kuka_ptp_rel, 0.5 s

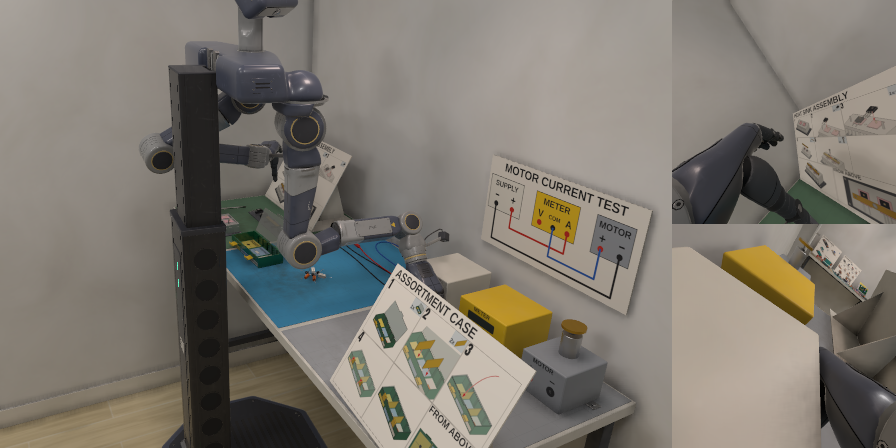R joints 9 4 -8 85 -36 -88 92, 403 -334 30, 5 0 -100, -3 -100 0, 0, tips 14 38 105, 18 57 108, 7 45 63, -10 43 56, -22 42 51. L joints -5 -54 17 131 -68 -48 99, 253 440 231, 39 52 -76, -35 -69 -64, 96, tips 15 12 123, 21 -106 124, 4 -106 125, -13 -107 122, -28 -104 102. Torso joints 698. Base. Camera -425 -1477 811, 40 84 -36, 91 -42 4

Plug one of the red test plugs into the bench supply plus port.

R: PTP_REL {A1 0.28, A2 -1.46, A3 0.23, A4 1.50, A5 -0.21, A6 0.28, A7 -0.40}
R: SET_thumb({thumb_x -6.2, thumb_y -19.4, thumb_z 12.1})
R: SET_index({index_x -5.0, index_y 19.3, index_z 15.0})
L: PTP_REL {A1 0.06, A2 -0.16, A3 -0.02, A4 0.04, A5 -0.12, A6 0.06, A7 0.20}
